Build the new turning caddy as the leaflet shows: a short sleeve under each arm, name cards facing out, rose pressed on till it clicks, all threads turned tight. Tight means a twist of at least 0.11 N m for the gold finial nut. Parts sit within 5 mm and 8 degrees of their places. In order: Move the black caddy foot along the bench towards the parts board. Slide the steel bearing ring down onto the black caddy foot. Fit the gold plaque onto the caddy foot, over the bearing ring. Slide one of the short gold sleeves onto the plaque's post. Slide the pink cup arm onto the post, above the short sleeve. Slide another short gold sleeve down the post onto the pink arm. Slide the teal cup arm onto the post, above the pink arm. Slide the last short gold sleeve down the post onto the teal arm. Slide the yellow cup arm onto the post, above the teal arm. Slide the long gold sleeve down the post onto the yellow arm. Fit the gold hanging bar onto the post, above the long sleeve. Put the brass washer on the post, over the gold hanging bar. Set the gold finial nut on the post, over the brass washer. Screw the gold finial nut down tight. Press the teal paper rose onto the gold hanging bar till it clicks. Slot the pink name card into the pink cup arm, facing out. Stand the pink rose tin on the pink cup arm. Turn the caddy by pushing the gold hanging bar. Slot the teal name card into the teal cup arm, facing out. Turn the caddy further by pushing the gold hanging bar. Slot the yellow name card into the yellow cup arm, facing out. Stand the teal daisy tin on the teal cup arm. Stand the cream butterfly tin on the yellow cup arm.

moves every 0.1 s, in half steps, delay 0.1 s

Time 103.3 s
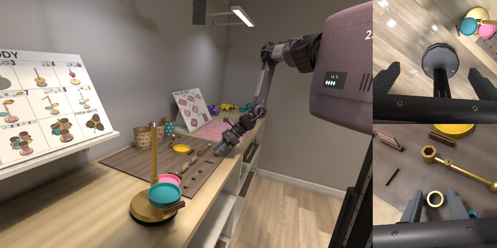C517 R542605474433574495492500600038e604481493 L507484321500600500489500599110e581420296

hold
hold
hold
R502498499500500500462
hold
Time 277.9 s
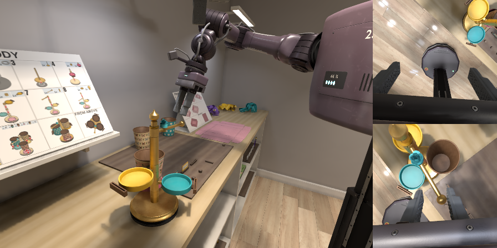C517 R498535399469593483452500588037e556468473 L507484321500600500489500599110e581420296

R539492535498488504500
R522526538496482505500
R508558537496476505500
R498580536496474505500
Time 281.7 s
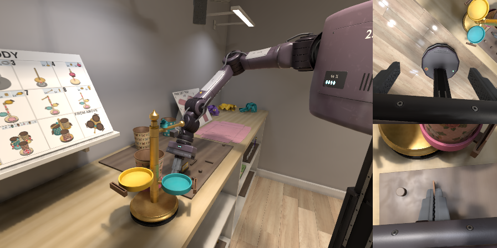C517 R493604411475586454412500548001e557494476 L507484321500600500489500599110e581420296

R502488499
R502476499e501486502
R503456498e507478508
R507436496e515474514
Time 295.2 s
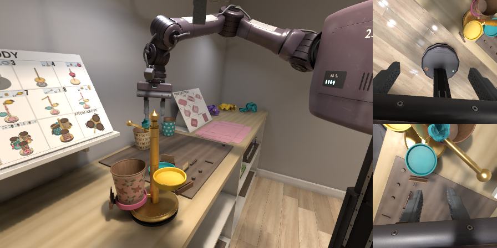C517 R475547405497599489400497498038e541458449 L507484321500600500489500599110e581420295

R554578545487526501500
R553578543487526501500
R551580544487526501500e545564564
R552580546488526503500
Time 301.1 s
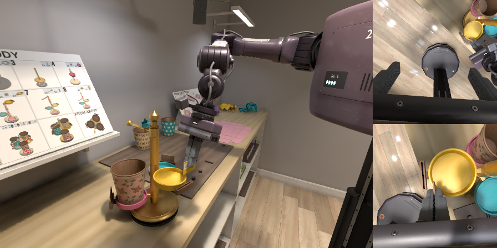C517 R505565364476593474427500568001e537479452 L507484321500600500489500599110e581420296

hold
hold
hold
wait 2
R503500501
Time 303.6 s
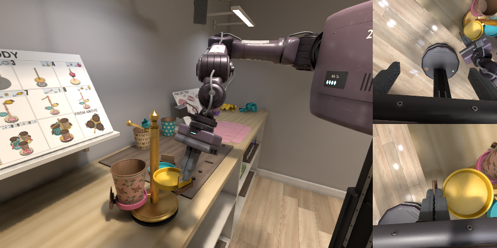C517 R502568354471591469427500568001e534483445 L507484321500600500489500599110e581420296

R504500502
R506500503
R505500501503500498500e496494489
R503502498506500494500e491492477
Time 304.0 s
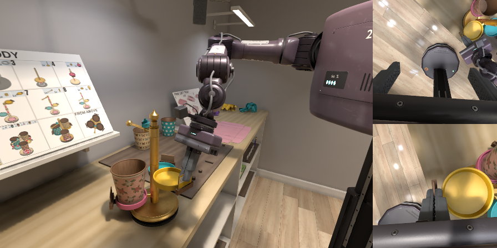C517 R502569354471591469427500568001e534483446 L507484321500600500489500599110e581420296

R501504497506500494500
R501506497506500494500
R502506499
R502506499
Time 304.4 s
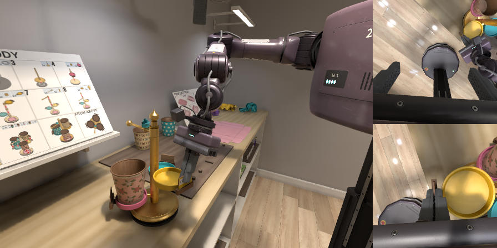C517 R502570354475593473427500568001e533482442 L507484321500600500489500599110e581420295

R503504501
hold
hold
hold
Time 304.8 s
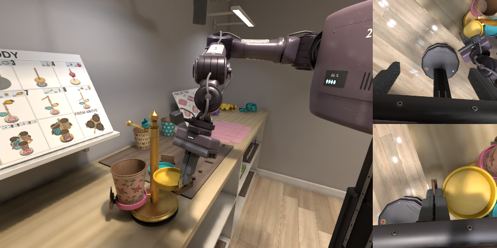C517 R502571354476593474427500568001e532482441 L507484321500600500489500599110e581420295

R502500499500500500537
hold
hold
hold
hold
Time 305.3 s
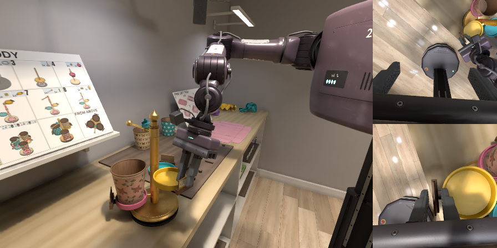C517 R502571354476593474427500568020e532482441 L507484321500600500489500599110e581420295

hold
hold
hold
R509492507501500502540
R516484516501500502540
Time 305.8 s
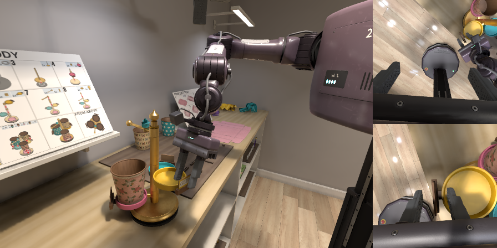C517 R502571354476593474427500568038e532482441 L507484321500600500489500599110e581420295

R526476533500502500540
R532470551500504500540
R518478571499508503540
R500492588500514504538
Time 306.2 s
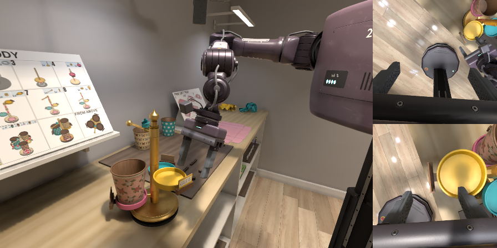C517 R507566363474593474429499570080e535480449 L507484321500600500489500599110e581420295

R489502599499520505500
R484506604499522505500e556504576
R483508605500522507500e559504570
R481506606500522507500e563506565
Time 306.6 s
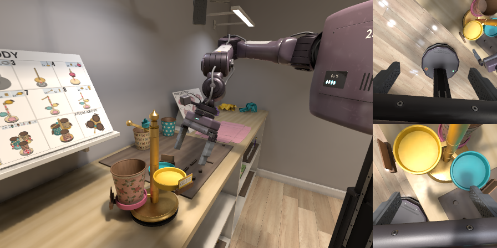C517 R504567386466592478440497580110e547480467 L507484321500600500489500599110e581420296

R483506605500522507500
R483504605500522507500
R484506607499522505500
R484506607500524507500
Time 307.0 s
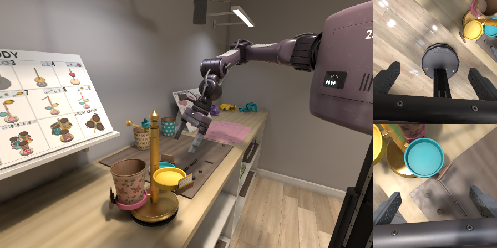C517 R500568410458589483455495589110e563483481 L507484321500600500489500599110e581420296

R483506605501524506500
R483506605501522506500
R483506605500522507500
R483504605500522507500
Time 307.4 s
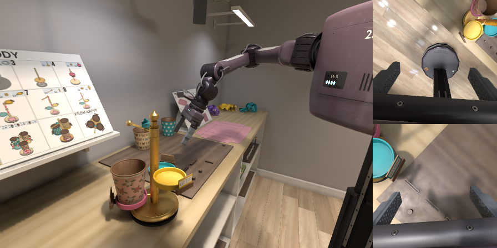C517 R495570434452587491472494596110e579486489 L507484321500600500489500599110e581420296

R483504605500522507500
R484504607500524507500
R484504607500524507500
R483506605500522507500
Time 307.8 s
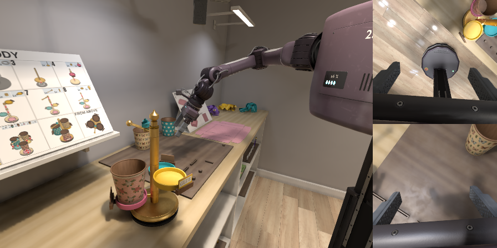C517 R491571458447585500490494599110e590487492 L507484321500600500489500599110e581420296

R484504607500522507500
R486504606500522507500
R486504606500522507500
R484504604500522507500
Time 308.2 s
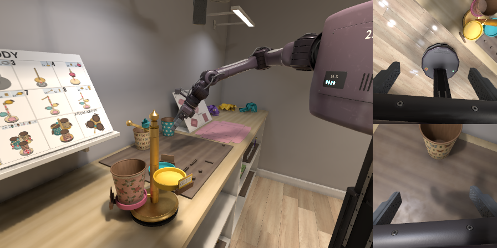C517 R487573483443582508507495600110e595487493 L507484321500600500489500599110e581420296

R483504605500524507500
R484504607501524509500
R486504606501522509500
R487504605500522507500
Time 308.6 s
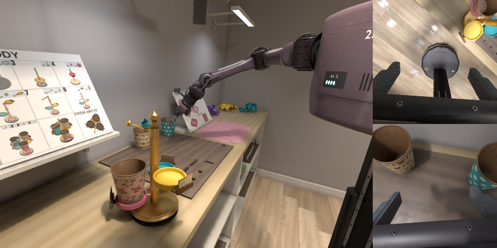C517 R483575504441579517523496597110e593487492 L507484321500600500489500599110e581420296

R486502606500522507500
R486502603500522507500e449500488 Le495500507
R487502593500520507500
R488494579501518506500
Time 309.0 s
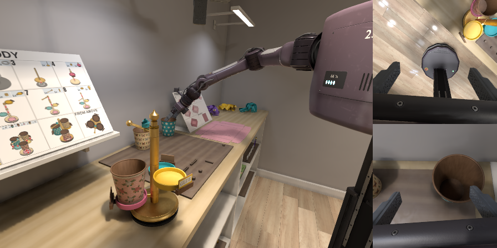C517 R479576531441576527540499591110e586488491 L507484321500600500489500599110e581420296

R498502552501512502500
R498498529501506502500
R502498511501504502500
hold
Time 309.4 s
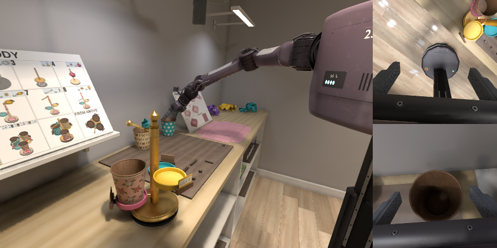C517 R477577542441575532547500588110e579489489 L507484321500600500489500599110e581420295

R503496498
hold
hold
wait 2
R504496495
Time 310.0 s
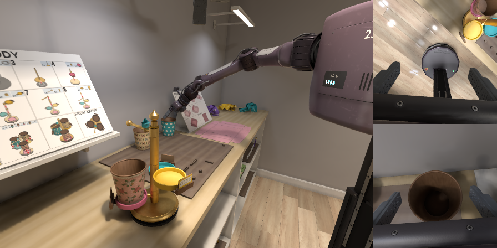C517 R477577542441574532548500588110e578489489 L507484321500600500489500599110e581420295

hold
R503496498
hold
hold
R499506498
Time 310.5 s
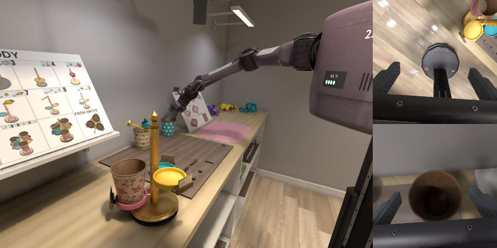C517 R477577542441574532548500588110e579489489 L507484321500600500489500599110e581420295

R497516499
R496528500
R495534503
R495530503
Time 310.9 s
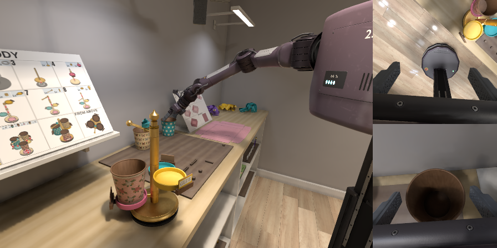C517 R476582542441574532548500588110e575491487 L507484321500600500489500599110e581420295

R498520501
R502508499
hold
hold
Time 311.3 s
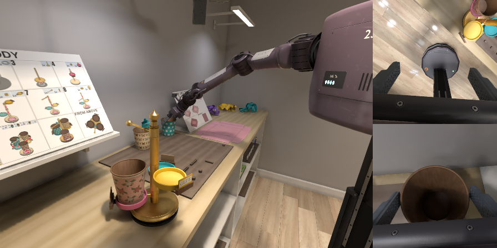C517 R475586543441574532548500588110e571494485 L507484321500600500489500599110e581420295

hold
R502496496500500500460
R502496496500500500460
R502496496500500500460
R503496498
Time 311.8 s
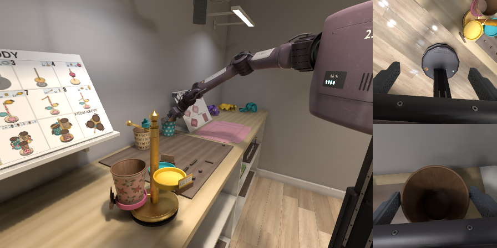C517 R475586543441574532548500588110e571494485 L507484321500600500489500599110e581420295

R503496498500500500460
R503496498500500500490
R503494498500500500490
R503486498500500500490
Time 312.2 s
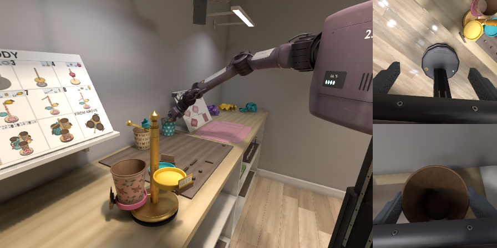C517 R475586543441575532548500588095e571494485 L507484321500600500489500599110e581420295

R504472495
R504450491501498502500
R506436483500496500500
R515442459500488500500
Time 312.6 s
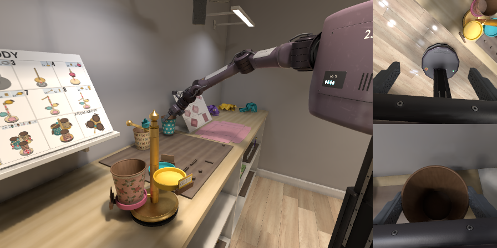C517 R475581542441574532547500588095e574491487 L507484321500600500489500599110e581420295

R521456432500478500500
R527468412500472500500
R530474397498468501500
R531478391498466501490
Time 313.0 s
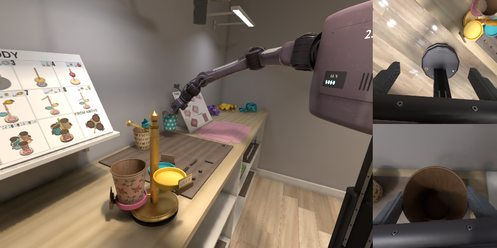C517 R479571529437574523534499594094e589488492 L507484321500600500489500599110e581420295

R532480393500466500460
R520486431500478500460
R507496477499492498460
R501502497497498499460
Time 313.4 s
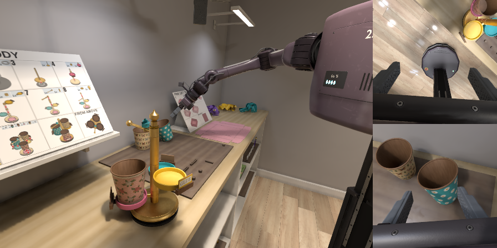C517 R485566509433574509513499599064e601488493 L507484321500600500489500599110e581420296

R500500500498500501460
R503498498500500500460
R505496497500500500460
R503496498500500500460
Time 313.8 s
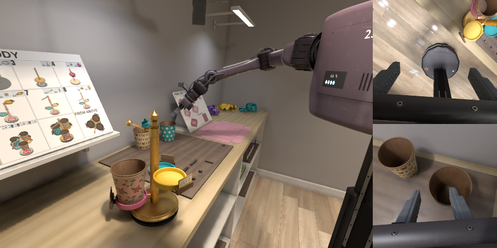C517 R484567509434574508512500599045e601488493 L507484321500600500489500599110e581420296

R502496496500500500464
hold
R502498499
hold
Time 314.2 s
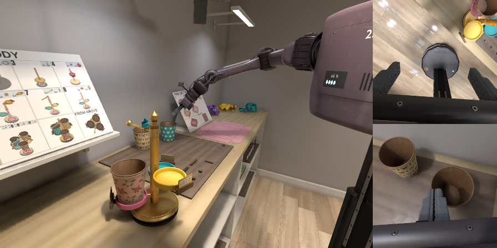C517 R484567508434574508512500599000e601488493 L507484321500600500489500599110e581420296

R501500502501500502540 L503500498
R499504505501498502540
R495512512500494500540
R487522521500488500540
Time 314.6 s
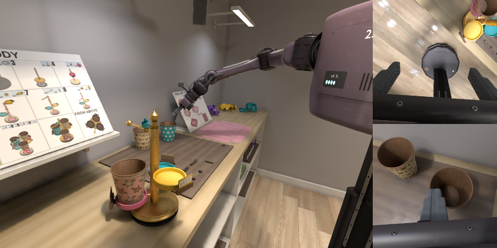C517 R484568509433574508512500599000e600488493 L507484321500600500489500599110e581420296

R482528529500486500540
R481530532500486500540
R486526527500488500540
R492514518501492502540
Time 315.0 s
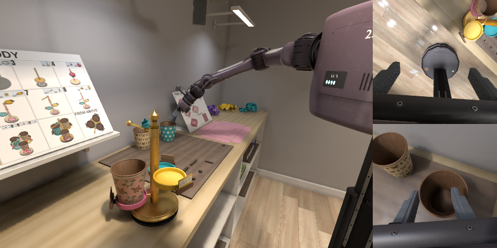C517 R480574516433574501502500600058e592488492 L507484321500600500489500599110e581420296

R498504508501496502538
hold
hold
hold
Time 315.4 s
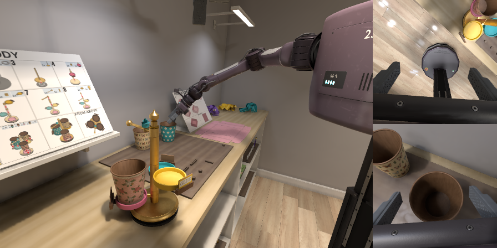C517 R478577518433574498497500600110e587488491 L507484321500600500489500599110e581420295

hold
R500508500
R497518499
R496528498
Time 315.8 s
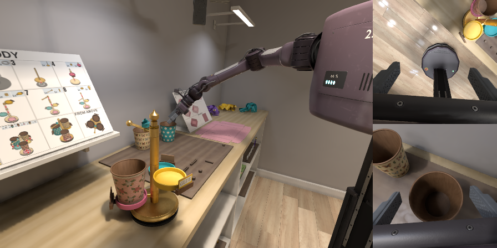C517 R478578519433574498498500600110e587488491 L507484321500600500489500599110e581420296

R494534497
R494530497
R496520498
R502508499
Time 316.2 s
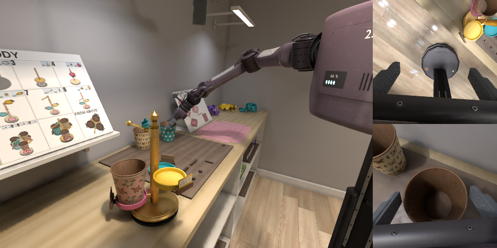C517 R476585519433574498497500600110e581491489 L507484321500600500489500599110e581420296

R503500498
hold
hold
hold
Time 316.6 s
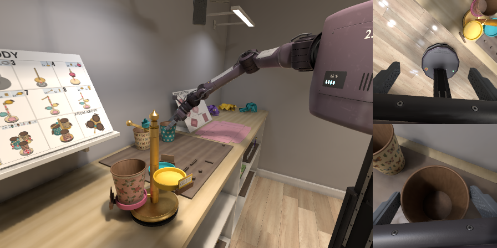C517 R476586519433574498498500600110e580491489 L507484321500600500489500599110e581420295

hold
R501496497
hold
R502496499
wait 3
R503496498500500500460
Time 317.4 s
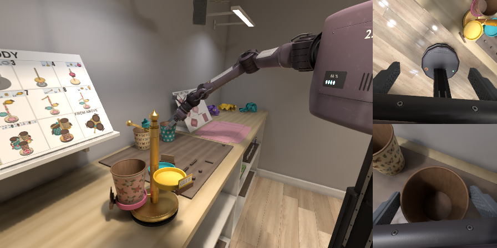C517 R476586519433574498498500600110e579491489 L507484321500600500489500599110e581420295

R503496498500500500460
R503496498500500500460
R502496496500500500460
R502496499500500500460
R502496499500500500490
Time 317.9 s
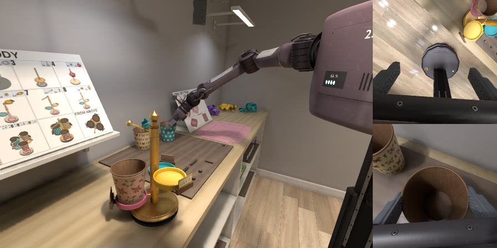C517 R476586519433574498498500600094e580491489 L507484321500600500489500599110e581420295

R503490498500500500490
R502480496500500500490
R504462495
R506442490
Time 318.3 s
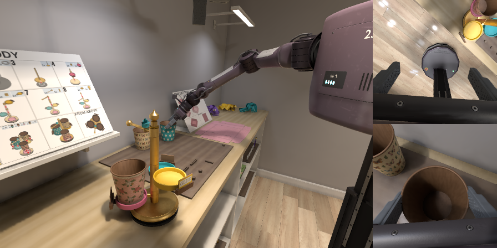C517 R476585519433574498498500600094e580491489 L507484321500600500489500599110e581420295

R512438472501496502500
R521448448500492500500
R528460426500488500500
R533470406500486500500
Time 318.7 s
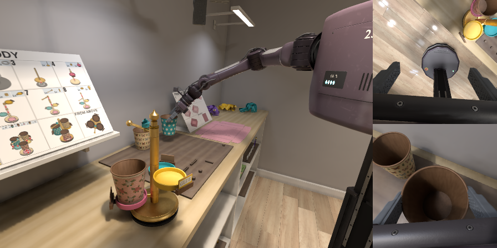C517 R478573513433574497495500600094e590488492 L507484321500600500489500599110e581420295

R535474398500484500500
R536474395500482500500e542504501
R539476396498482501500e541508499
R539474396498484501500e532508500
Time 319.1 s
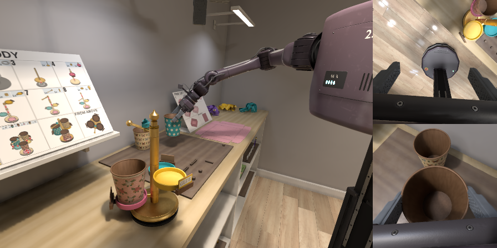C517 R485568494434574490485499599094e603488493 L507484321500600500489500599110e581420296

R539474396499484498500e525504499
R539474396499484498500e518502499
R539476396500484500500e515502498
R537476397500484500500e511504498
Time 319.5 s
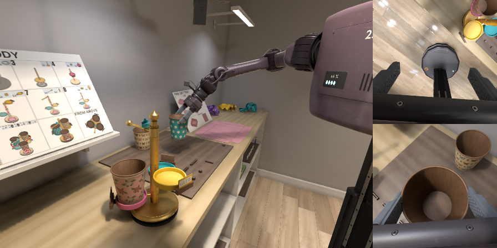C517 R494562468436575481471500596094e610489493 L507484321500600500489500599110e581420296

R537476397498482501500
R537474397498484501500
R539474396500484500500
R539474396500484500500
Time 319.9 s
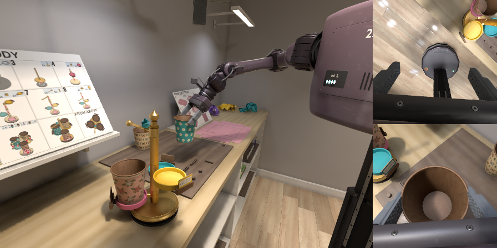C517 R502557446439574473460500591094e613489493 L507484321500600500489500599110e581420296

R536476395500484500500
R532480393499484498500
R522484392499488498500
R512492391500490500500
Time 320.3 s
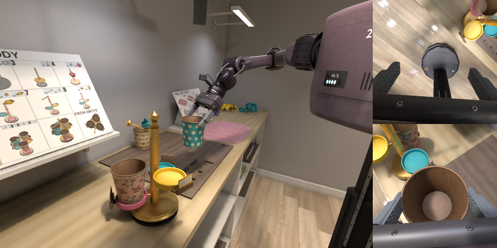C517 R509552423443574466449500586094e607488493 L507484321500600500489500599110e581420296

R503498399498492501500
R496502410498496501500
R493504432
R495502456
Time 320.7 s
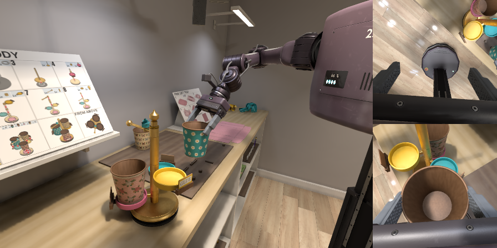C517 R510552400445574462444500583094e586486491 L507484321500600500489500599110e580420296

R500500477
R502498492
hold
R502498499
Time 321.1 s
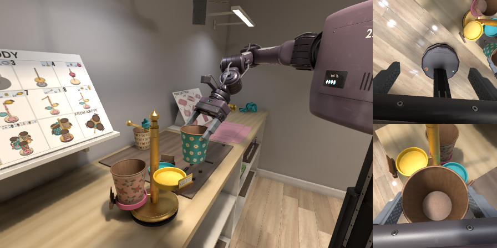C517 R509552394444574462444500583094e578486489 L507484321500600500489500599110e581420296

hold
hold
hold
hold
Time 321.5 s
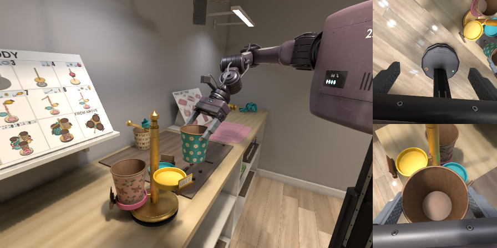C517 R509552394444574462444500583094e578486489 L507484321500600500489500599110e581420296

R504500500
hold
hold
hold
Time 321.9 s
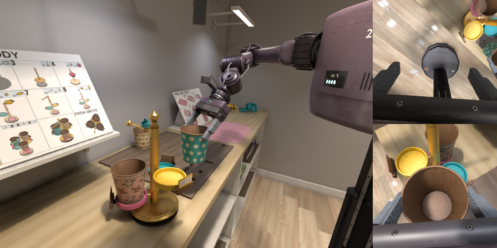C517 R509552394444574462444500583094e578486489 L507484321500600500489500599110e581420296

R491498496e484490493
R476500495
R457498493
R439500491
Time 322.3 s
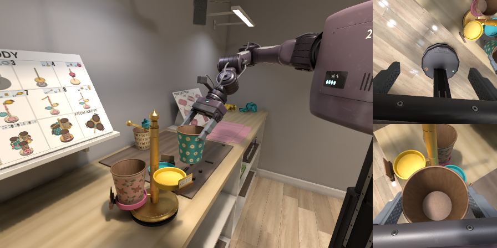C517 R506553394444574462444500583094e576485488 L507484321500600500489500599110e581420296

R426500492
R423500492503500501500
R435502492
R449508493
